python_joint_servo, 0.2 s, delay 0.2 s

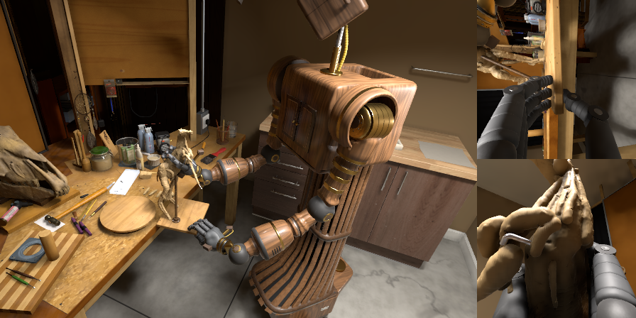R joints 2 -3 81 -17 53 100, 608 -171 272, 69 20 70, 16 -98 12, 4, tips 0 -5 141, 23 17 143, 0 17 143, -23 16 143. L joints 4 -5 66 86 -59 -109, 544 -14 0, 46 -87 -15, -6 14 -99, 9, tips 0 13 144, 23 -13 146, 0 -13 146, -23 -13 146. Torso joints 824. Camera 757 821 844, -36 -79 -50, -92 38 7
right.servo_j([0.032, -0.045, 1.420, -0.290, 0.926, 1.749])
right.gripper.move(0.004)
right.move_thumb(0.000, -0.005, 0.141)
right.move_index(0.023, 0.017, 0.143)
right.move_middle(0.000, 0.017, 0.143)
right.move_ring(-0.023, 0.016, 0.143)
left.servo_j([0.074, -0.090, 1.144, 1.506, -1.025, -1.903])
left.gripper.move(0.009)
left.move_thumb(0.000, 0.013, 0.144)
left.move_index(0.023, -0.013, 0.146)
left.move_middle(0.000, -0.013, 0.146)
left.move_ring(-0.023, -0.013, 0.146)
torso.move(0.824)

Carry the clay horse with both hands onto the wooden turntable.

right.servo_j([0.025, -0.053, 1.538, -0.307, 0.822, 1.795])
right.gripper.move(0.000)
right.move_thumb(0.000, 0.004, 0.138)
right.move_index(0.023, 0.010, 0.142)
right.move_middle(0.000, 0.007, 0.141)
right.move_ring(-0.023, 0.006, 0.141)
left.servo_j([0.035, -0.101, 1.312, 1.411, -1.038, -1.751])
left.gripper.move(0.000)
left.move_thumb(0.000, -0.013, 0.130)
left.move_index(0.023, 0.003, 0.139)
left.move_middle(0.000, 0.003, 0.139)
left.move_ring(-0.023, 0.003, 0.139)
